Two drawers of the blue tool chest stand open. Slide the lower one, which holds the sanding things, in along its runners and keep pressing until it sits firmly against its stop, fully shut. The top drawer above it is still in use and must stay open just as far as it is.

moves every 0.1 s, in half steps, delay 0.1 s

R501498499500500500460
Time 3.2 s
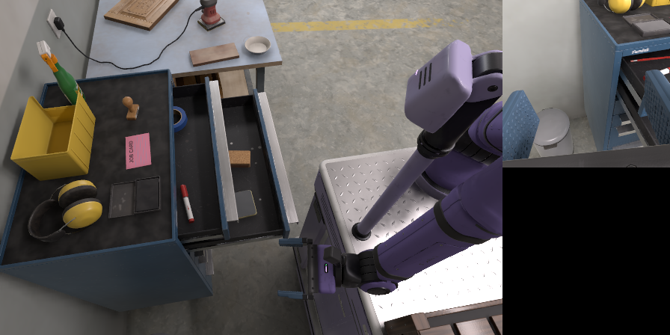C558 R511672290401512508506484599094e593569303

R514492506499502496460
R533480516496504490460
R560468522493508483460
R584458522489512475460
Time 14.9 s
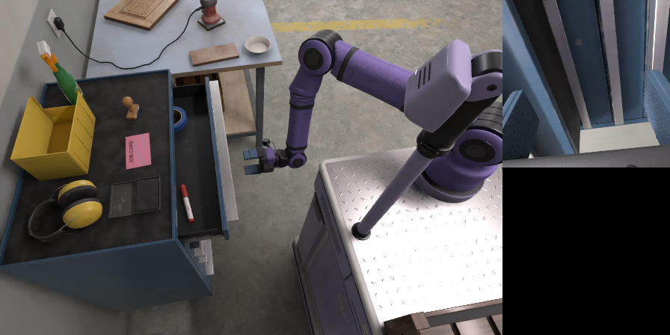C558 R488750407401500484500600499094e547649436

hold
hold
hold
hold
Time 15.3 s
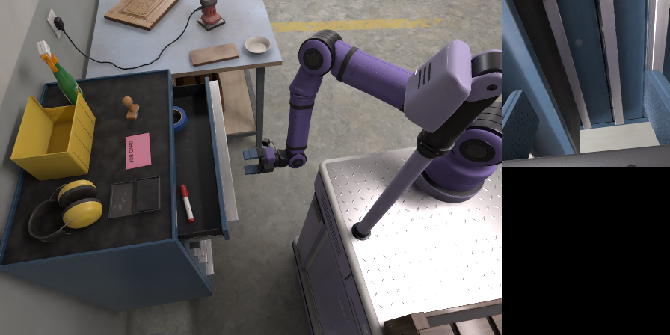C558 R488750407401500484500600499094e547649436

hold
hold
hold
hold
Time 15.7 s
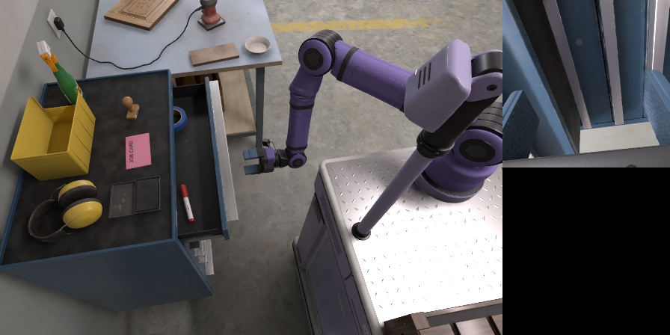C558 R488750407401500484500600499094e547649436

done
